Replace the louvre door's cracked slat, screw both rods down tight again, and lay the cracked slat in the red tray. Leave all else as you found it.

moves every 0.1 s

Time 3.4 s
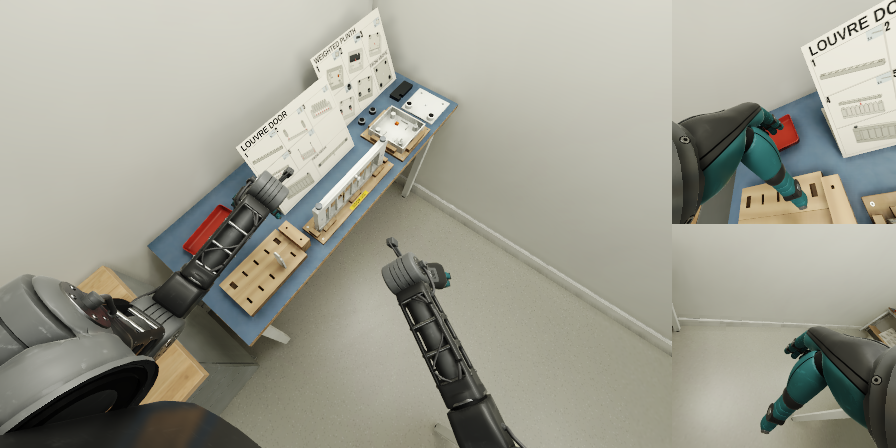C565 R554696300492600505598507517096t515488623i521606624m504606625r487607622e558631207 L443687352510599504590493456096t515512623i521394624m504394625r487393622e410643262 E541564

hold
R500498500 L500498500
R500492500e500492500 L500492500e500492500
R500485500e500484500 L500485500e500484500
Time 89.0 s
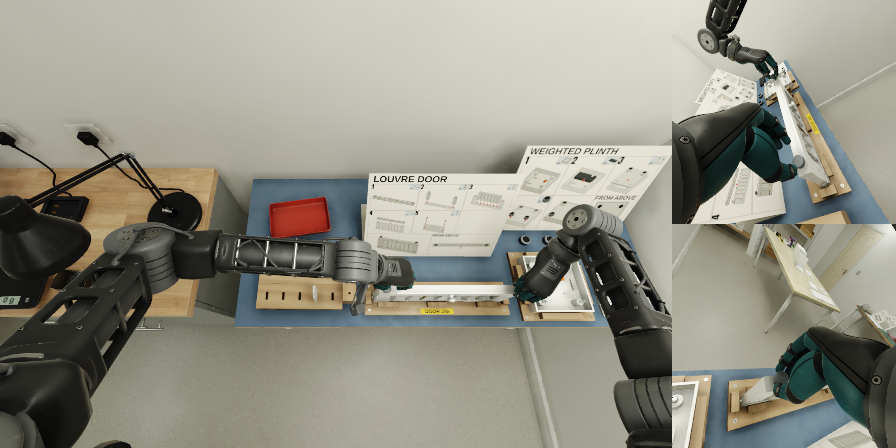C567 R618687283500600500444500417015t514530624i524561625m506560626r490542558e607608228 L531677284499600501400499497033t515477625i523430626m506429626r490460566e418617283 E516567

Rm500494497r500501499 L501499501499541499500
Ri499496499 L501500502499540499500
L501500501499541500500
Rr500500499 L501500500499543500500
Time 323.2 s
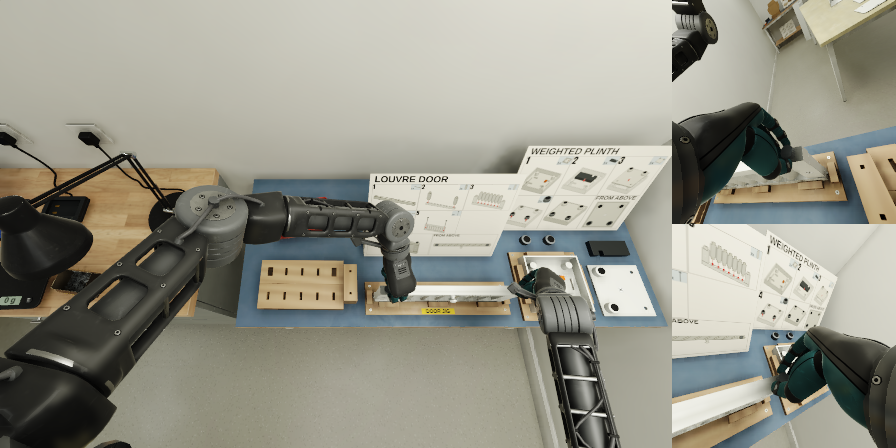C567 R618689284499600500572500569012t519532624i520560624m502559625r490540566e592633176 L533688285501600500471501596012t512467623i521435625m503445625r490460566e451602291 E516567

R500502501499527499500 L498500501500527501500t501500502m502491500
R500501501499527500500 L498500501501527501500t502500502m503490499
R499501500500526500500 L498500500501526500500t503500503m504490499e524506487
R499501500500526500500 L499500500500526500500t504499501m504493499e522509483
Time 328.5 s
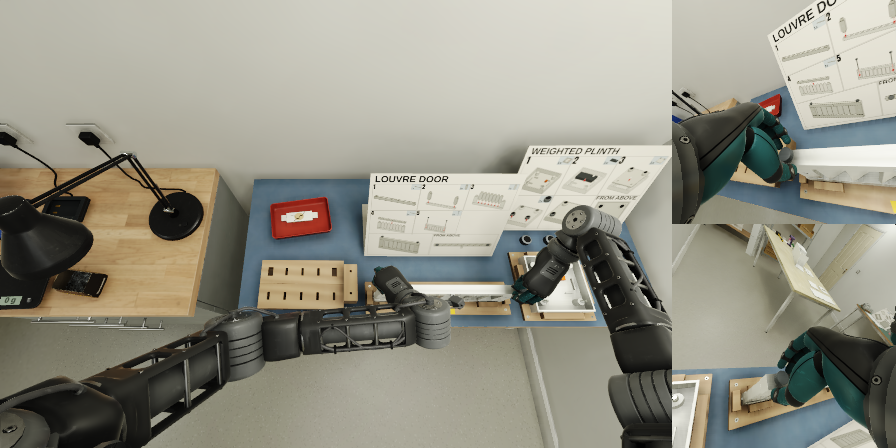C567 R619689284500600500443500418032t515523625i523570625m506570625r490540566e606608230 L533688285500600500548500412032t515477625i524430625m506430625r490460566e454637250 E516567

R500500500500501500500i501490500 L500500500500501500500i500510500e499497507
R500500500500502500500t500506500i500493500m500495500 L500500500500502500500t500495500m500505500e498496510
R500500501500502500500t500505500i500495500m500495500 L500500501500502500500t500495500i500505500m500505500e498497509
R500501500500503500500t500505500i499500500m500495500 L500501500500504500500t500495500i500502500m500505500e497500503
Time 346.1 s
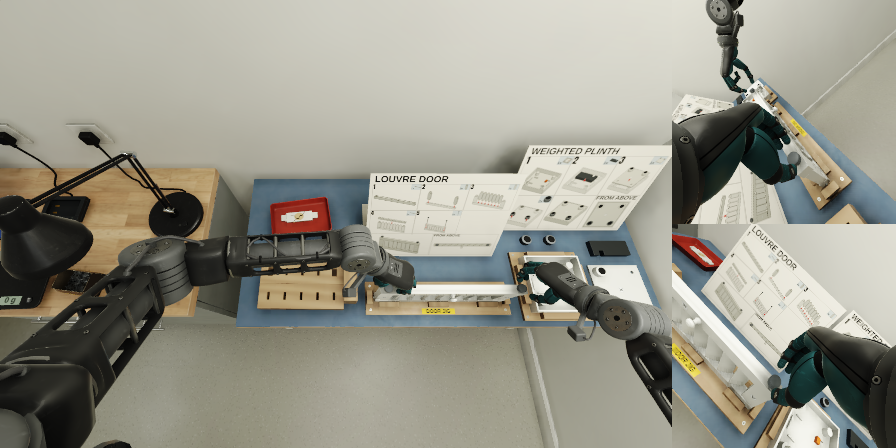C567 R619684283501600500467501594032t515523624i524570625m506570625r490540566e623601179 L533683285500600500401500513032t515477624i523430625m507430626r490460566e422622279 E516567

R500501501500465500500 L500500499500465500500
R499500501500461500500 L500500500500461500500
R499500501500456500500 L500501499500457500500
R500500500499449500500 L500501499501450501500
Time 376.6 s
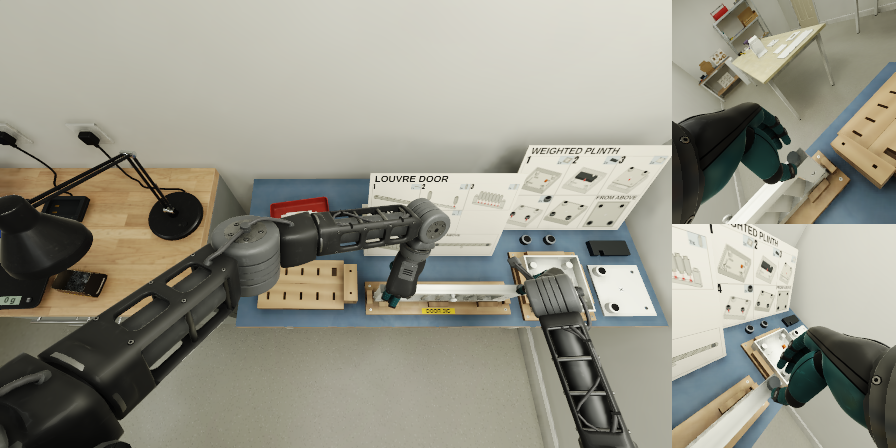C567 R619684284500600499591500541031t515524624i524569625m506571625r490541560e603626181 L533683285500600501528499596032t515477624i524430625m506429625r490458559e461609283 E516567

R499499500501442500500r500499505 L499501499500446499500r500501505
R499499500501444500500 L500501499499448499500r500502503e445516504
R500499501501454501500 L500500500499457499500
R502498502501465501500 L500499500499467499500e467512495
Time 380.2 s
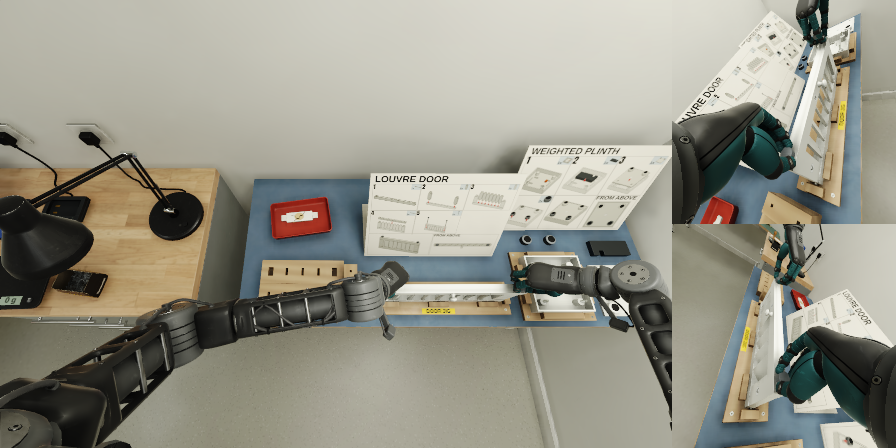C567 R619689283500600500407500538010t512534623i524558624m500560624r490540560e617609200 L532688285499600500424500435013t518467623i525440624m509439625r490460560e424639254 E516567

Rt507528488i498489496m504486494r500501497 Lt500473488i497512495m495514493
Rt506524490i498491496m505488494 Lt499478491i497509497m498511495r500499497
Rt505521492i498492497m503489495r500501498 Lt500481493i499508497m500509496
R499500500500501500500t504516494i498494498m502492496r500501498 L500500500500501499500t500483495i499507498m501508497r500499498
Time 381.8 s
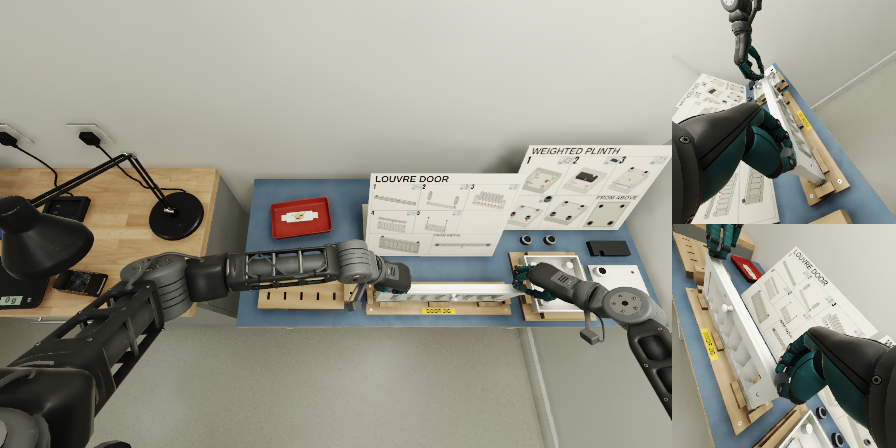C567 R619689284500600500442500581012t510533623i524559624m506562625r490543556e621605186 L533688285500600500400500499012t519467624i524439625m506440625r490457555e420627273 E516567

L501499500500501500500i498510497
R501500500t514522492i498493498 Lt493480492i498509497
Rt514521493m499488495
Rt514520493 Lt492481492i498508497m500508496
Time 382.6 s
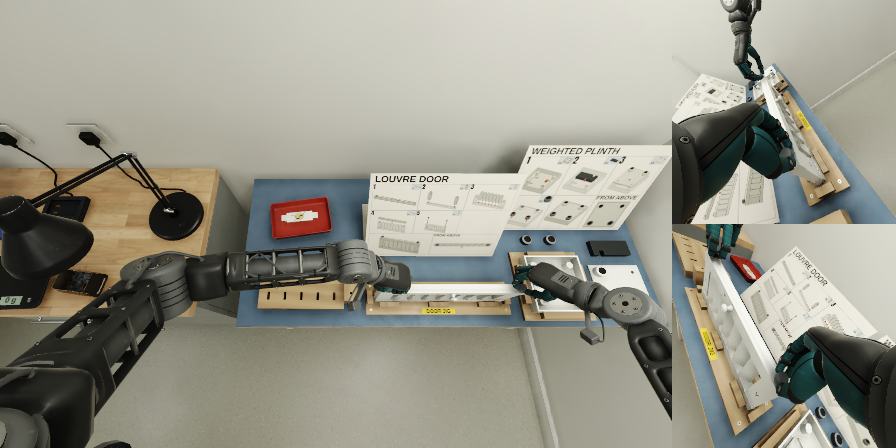C567 R619689284500600500442500581013t512533623i524560625m506562624r490543556e621605186 L533688285500600500400500499012t518467624i524439625m505440625r490457555e420627273 E516567

Rt514520492i498492497m500489495
hold
Rt514522492i498490497m500488495
Rt514523491i497489496m500487494 Lt491480491i498508497m501509496
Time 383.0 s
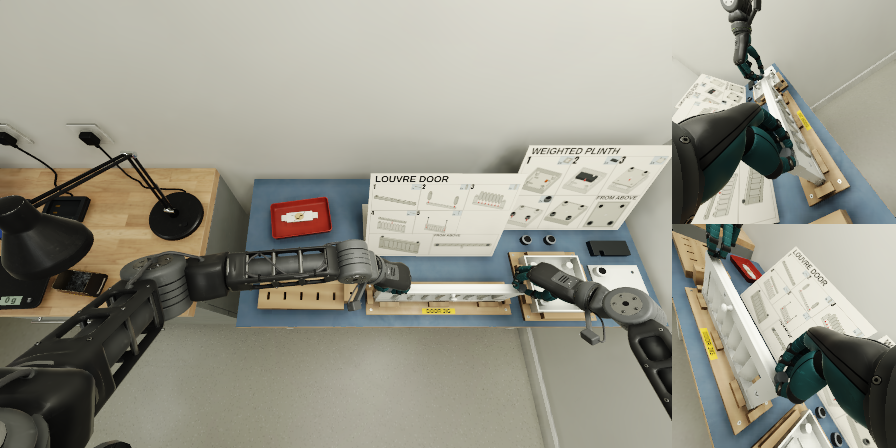C567 R619689284500600500442500581013t512533623i524560625m506562624r490543556e621605186 L533688285500600500400500499012t518467623i524440624m505440624r490457555e420627273 E516567

Rt514524490 L501500500500504500500
Rt514523491 L501500500500509500500
Rt514522491i497490496 L501499500500513500500t491479491
L501499500500515500500t491477491i498509497
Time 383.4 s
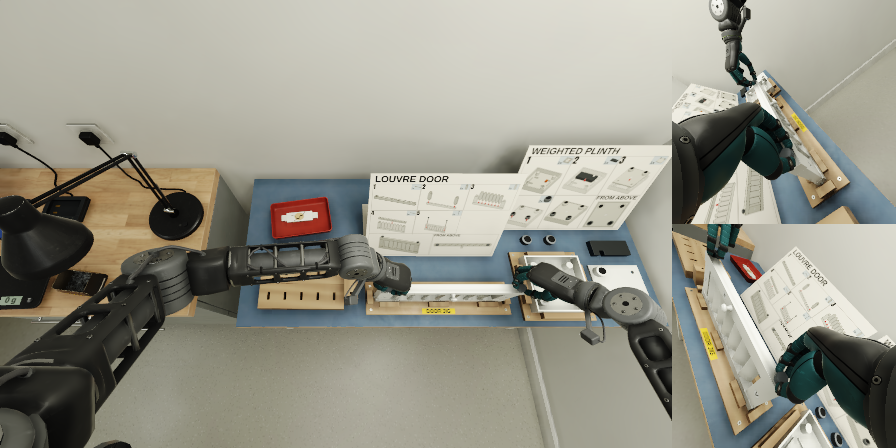C567 R619689284500600500442500581013t513533623i524560625m506561624r490543556e621605186 L533688285500600500401500513012t517467623i524440624m506440624r490457555e421625276 E516567

Rt514521492m499489495 L501499500500512500500t491476490m500510496
Lt491477490
Lt490478491m500509496
hold
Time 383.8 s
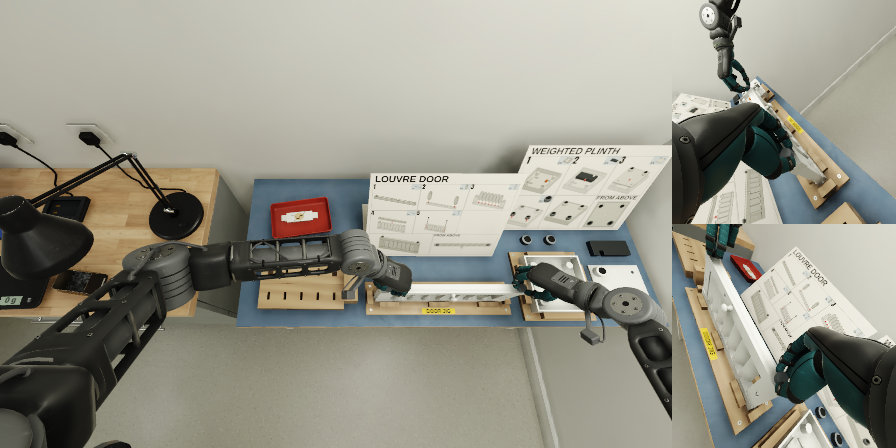C567 R619689284500600500442500581013t513533623i523560624m505561624r490543556e621605186 L533688285500600500402500520012t517467624i524440624m505440625r490457555e422624277 E516567

Lt490480492i499508497
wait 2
Rt508511497i499495499m500494498 L501500500500502500500t495490497i499503499m501504498
R500500500500502500500t499500500i500499500m500499500 Lt500499500i499500500m500500501
Rt500498500i500502500m500502500 Lt500502500i500497500m500498500
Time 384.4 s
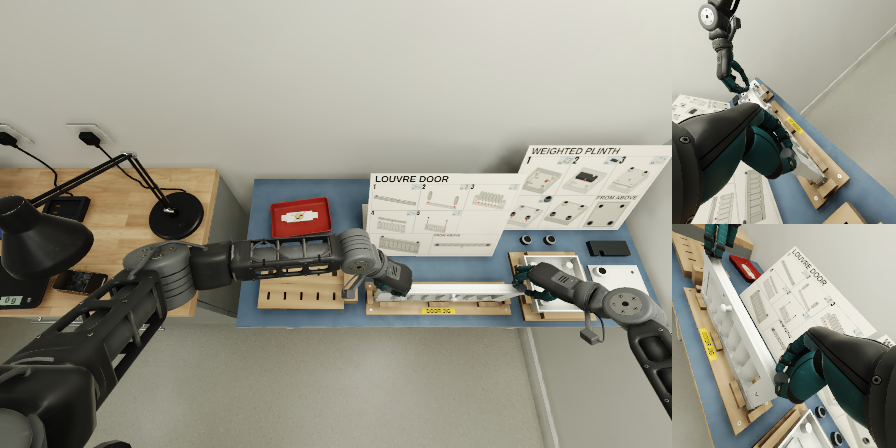C567 R619689284500600500443500582015t512531624i524561625m505562625r490543556e621605185 L533688285500600500402500521015t518469624i524439625m505439625r490457555e423624277 E516567

R501499500500500500500t500496500i500504500m500504500 L501498500500500500500t499503500i500496500m500495500
R501489500t502489500i500512500m500511500r500499502e506490499 L500489500t498510500i500489501m500488500r500501503
R501476500500499499500t502484500i500518500m501517500r500499505e509482496 L500479500t497516500i500485501m500484500r500502506
R503468499501498497500t502488500i500513500m501512500r500499505 L501471500502503499500m501488501r500503507
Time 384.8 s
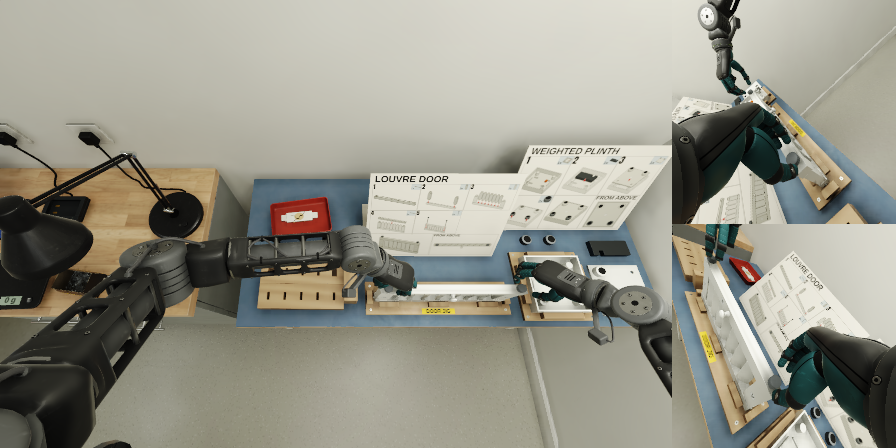C567 R619684284501600500442500581036t513522624i524572625m505573625r490542558e623601185 L533683285500600501402500521034t517478624i524429625m505428625r490458558e422623278 E516567

R503467498503495495500i500505500m501505500r500499506 L501469499504506498500t499507500m501494500r500502506
R504475496505491492500r500499505 L501478498506509496500t499501500r500501505
R505484496507488489500t501500501r500499504 L502489497508512495500r500500503
R506489495508488488500 L503494496509514494500
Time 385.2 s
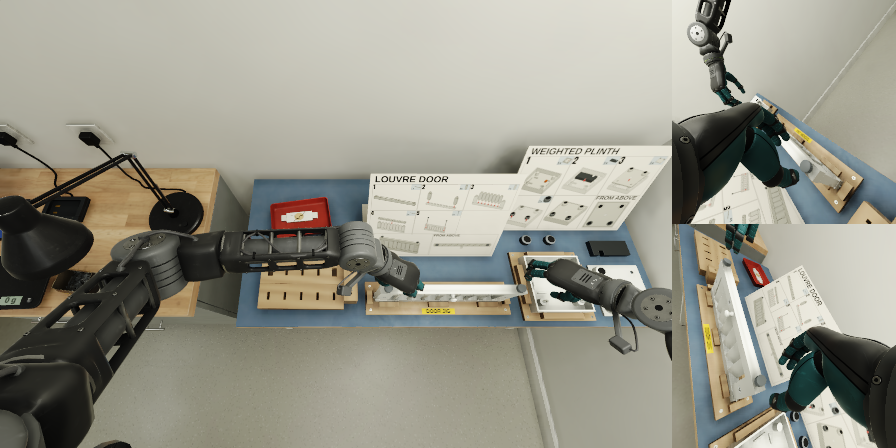C567 R621673282514599510431502572047t515516624i524577625m506578625r490540565e626593180 L534674284507599511407503536047t515485624i524423625m506422625r490460565e420620281 E516567

R506489495507488488500r500500501 L503494496509514494500
R507489496507487488500 L502494496509514494500
R506490496508487488500 L502494496510514494500
R506490495508488488500 L503494496510514494500
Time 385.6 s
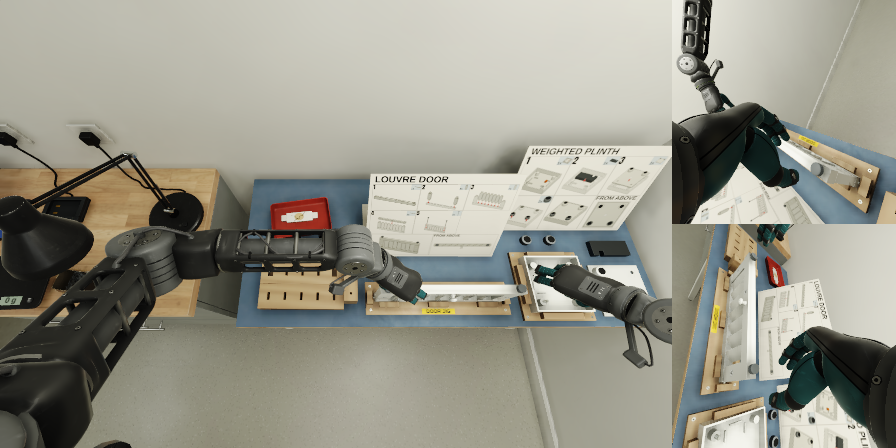C567 R625668281527593525419508559046t515516625i524577625m506578625r490541566e628586176 L536671283520595522417504555047t515485624i524423625m506422625r490460565e419618282 E516567

R507489495507488488500 L503495496509514494500
R507490496507488489500 L502495497509514495500
R506491496507489490500 L502495497509514494500
R505493496505492492500 L503494497509514494500
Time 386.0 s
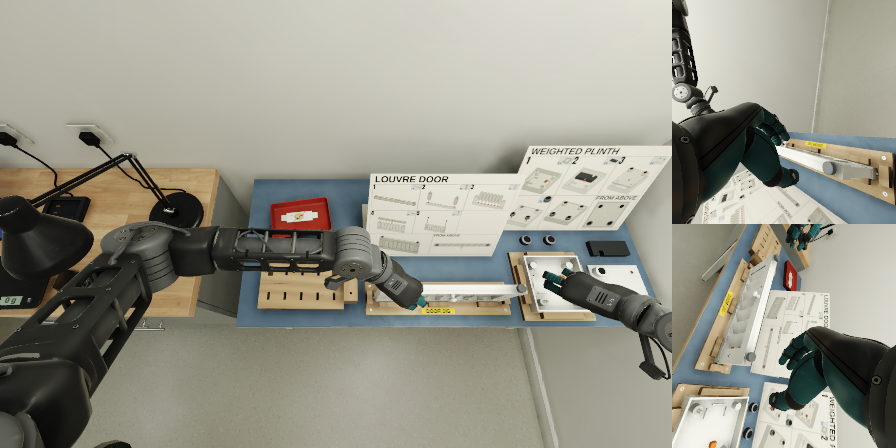C567 R628664280536584540412516546046t515516625i524577625m506578625r490541566e629576174 L537668281534589529431502572047t515485624i524423625m506422625r490460565e418616284 E516567

R504495497503494494500 L503495497510513494500
R502497499502497497500 L502495498510513494500
L502495497509514494500
L502494497509514494500
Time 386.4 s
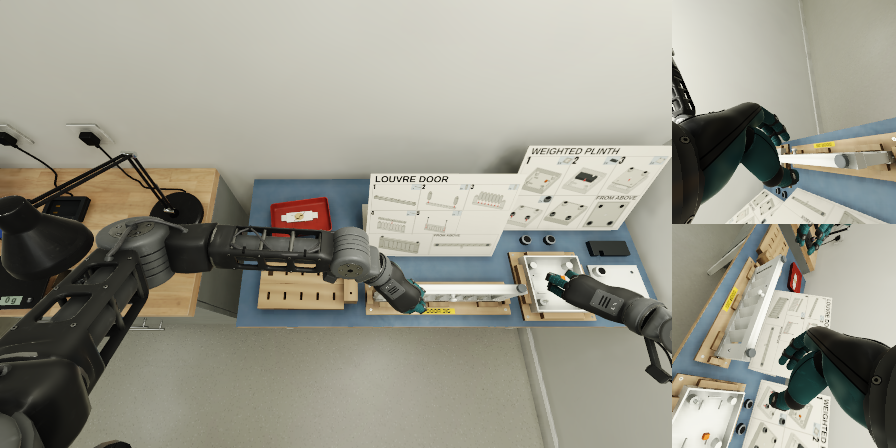C567 R629663279538582543411518543046t515516625i524577625m506578625r490541566e630573173 L539666280548581534447496585047t515485624i524423625m506422625r490460565e417614285 E516567

L502494497509514495500
L502495498509513495500
L503496499508512495500
L502497499506509496500
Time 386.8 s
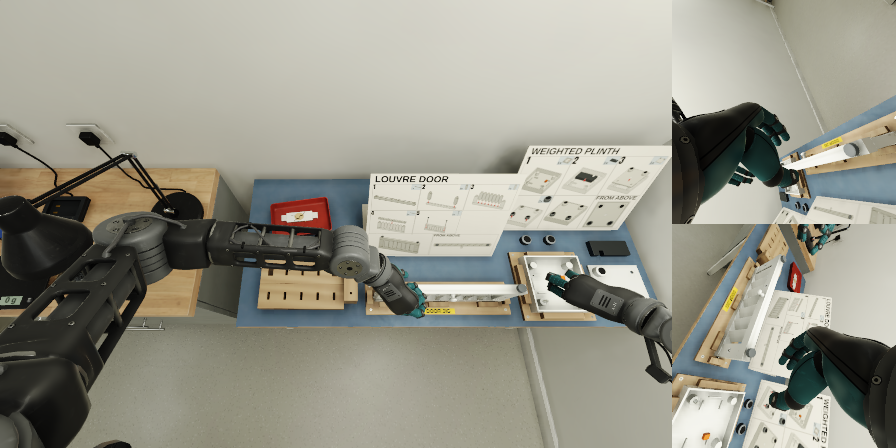C567 R629663279538582543411518543046t515516625i524577625m506578625r490541566e630573174 L540663280560573533463488592047t515485624i524423625m506422625r490460565e416613286 E516567

L501498499504506497500
L500499499502504498500
hold
hold
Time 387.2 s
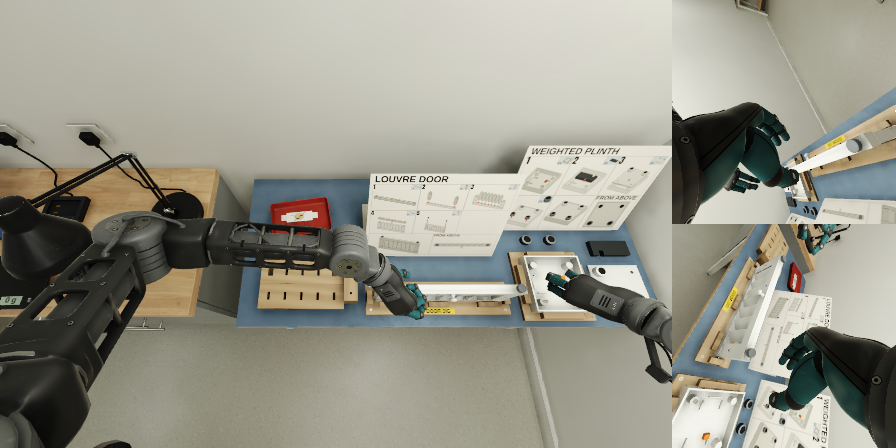C567 R629663279538582543411518543046t515516625i524577625m506578625r490541566e630573174 L541663279563570532467487593047t515485624i524423625m506422625r490460565e416612286 E516567

hold
hold
hold
hold
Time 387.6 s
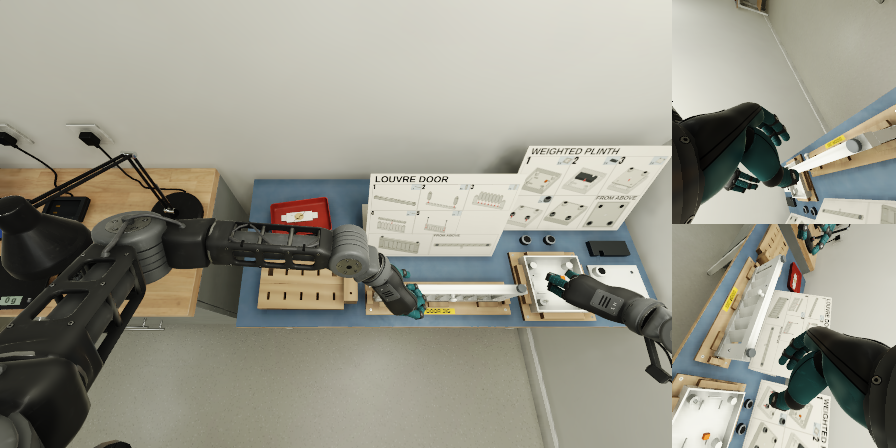C567 R629663279538582543411518543046t515516625i524577625m506578625r490541566e630573174 L541663279563570532467487593047t515485624i524423625m506422625r490460565e416612286 E516567

hold
hold
hold
hold
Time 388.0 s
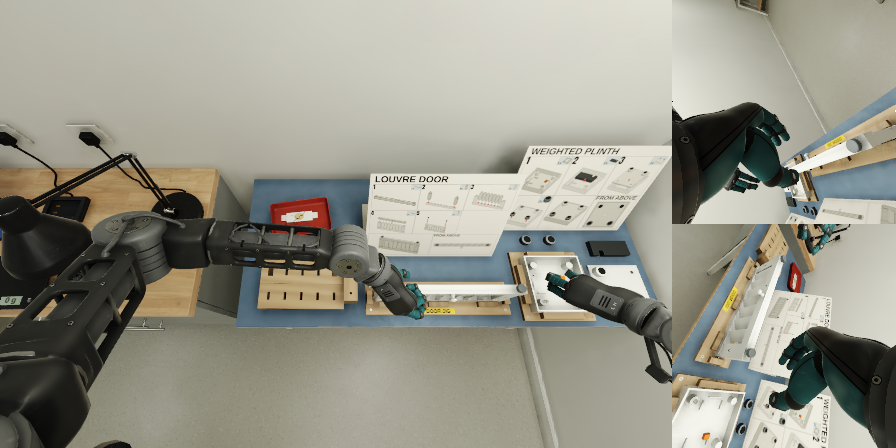C567 R629663279538582543411518543046t515516625i524577625m506578625r490541566e630573174 L541663279563570532467487593047t515485624i524423625m506422625r490460565e416612286 E516567

done
